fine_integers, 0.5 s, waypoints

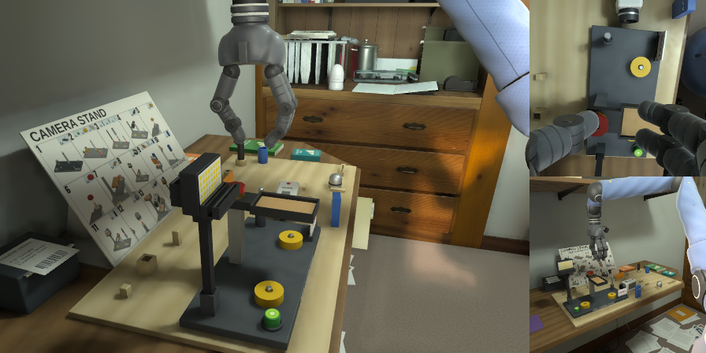R 565 -552 270, -2 4 -100, -67 74 5, 36, tips 0 -30 176, 15 29 178, -15 29 178. Base. Camera 913 -4 461, -51 -77 -39, -83 56 0
56482,-55243,26961,11191,-29277,-742,3646,0,-3011,17640,1517,2881,17844,-1517,2889,17846,0,0,0

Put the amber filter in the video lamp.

49842,-70447,17547,10141,-29577,-732,3679,0,-3014,17631,1517,2892,17838,-1517,2900,17840,-5,-3,1
